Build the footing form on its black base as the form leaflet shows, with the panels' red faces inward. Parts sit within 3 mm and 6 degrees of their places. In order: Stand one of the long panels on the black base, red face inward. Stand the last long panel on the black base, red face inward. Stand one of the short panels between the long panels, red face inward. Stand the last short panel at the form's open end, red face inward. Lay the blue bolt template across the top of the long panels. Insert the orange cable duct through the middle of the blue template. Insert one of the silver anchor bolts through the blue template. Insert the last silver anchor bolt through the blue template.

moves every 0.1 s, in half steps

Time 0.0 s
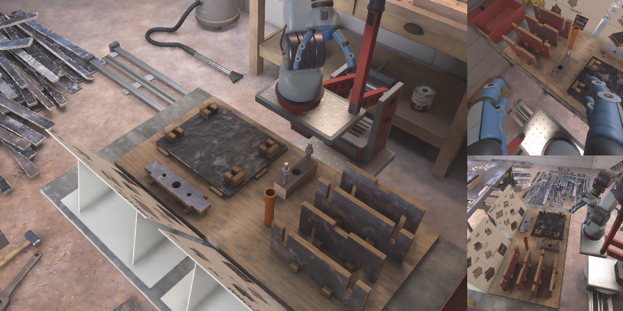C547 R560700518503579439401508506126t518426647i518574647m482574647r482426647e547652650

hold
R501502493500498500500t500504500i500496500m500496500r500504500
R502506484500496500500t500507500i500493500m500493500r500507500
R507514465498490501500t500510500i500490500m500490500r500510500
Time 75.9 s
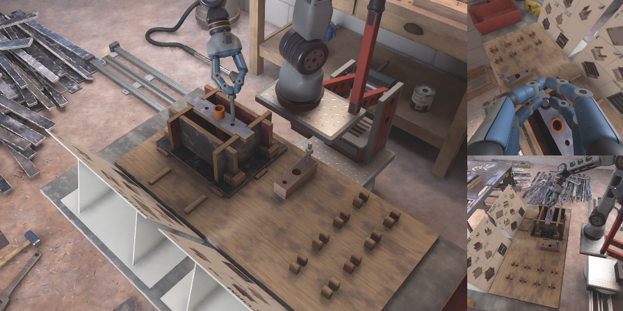C547 R496707502519573434404500472000t518495646i518508646m482512647r482488647e562626584

hold
hold
Ri500496498
hold
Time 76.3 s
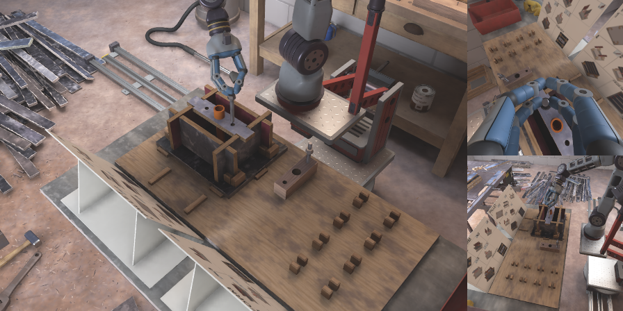C547 R496707502519573434404500472000t518495646i518508646m482512647r482488647e562626584

hold
R501504502
R503508501
R503510501
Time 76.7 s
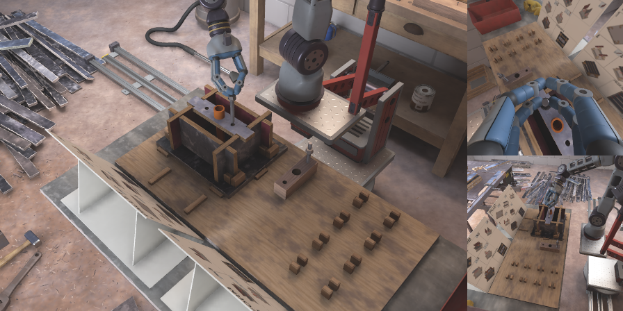C547 R497708502519573434404500472000t518495646i518508646m482512647r482488647e562626584

R501508502
R501506502
R501506502
R500508500
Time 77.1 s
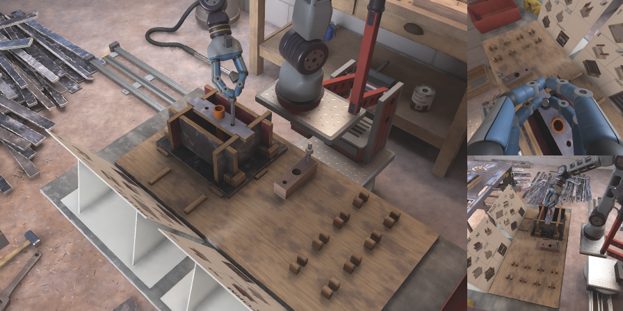C547 R497710502519573434404500472000t518495646i518508646m482512647r482488647e561626584

R500510500
R500512500
R500512500
R500508500
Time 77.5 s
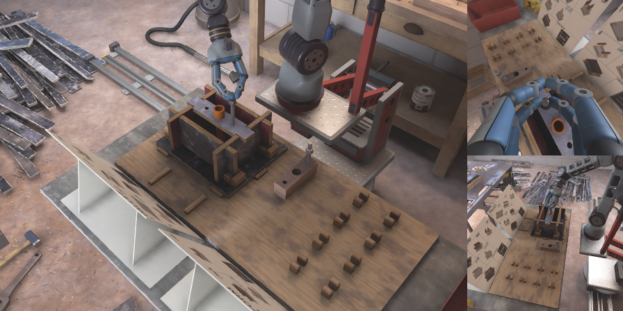C547 R497712502519573434404500472000t518495646i518508646m482512647r482488647e560626583

hold
R500500500
hold
hold
hold
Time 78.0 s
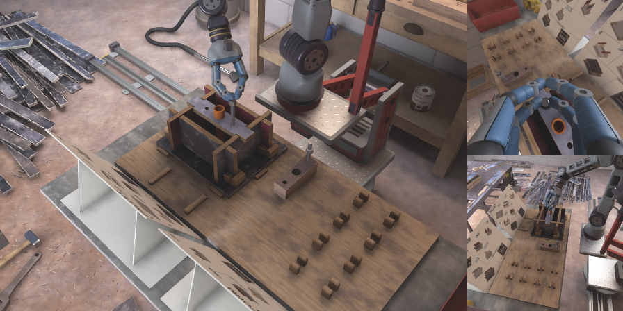C547 R497713502519573434404500472000t518495646i518508646m482512647r482488647e560626583

R500516500
R498536501i500497499
R497558499501500497500
R497570499
